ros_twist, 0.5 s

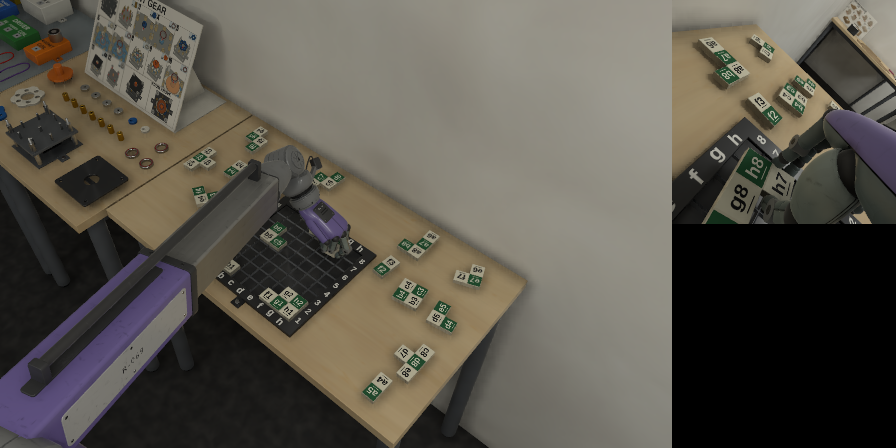R 790 -32 848, 0 -2 -100, -9 -100 2, 25, tips 15 26 122, 24 65 123, 6 67 123, -8 28 65, -16 31 56. Base. Camera 17 -455 1907, 59 32 -74, 50 -87 2

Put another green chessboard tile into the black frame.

twist: {linear: {x: 0.004, y: -0.048, z: -0.009}, angular: {x: 0.01, y: 0.00, z: -0.16}}
gripper: {position: 0.010}
thumb: {thumb_x: 0.000, thumb_y: 0.000, thumb_z: 0.000}
index: {index_x: 0.000, index_y: 0.000, index_z: 0.000}
middle: {middle_x: 0.000, middle_y: 0.000, middle_z: 0.000}
ring: {ring_x: 0.000, ring_y: 0.000, ring_z: 0.000}
little: {little_x: 0.000, little_y: 0.000, little_z: 0.000}
cmd_vel: {linear: {x: 0.000, y: 0.000}, angular: {z: 0.000}}
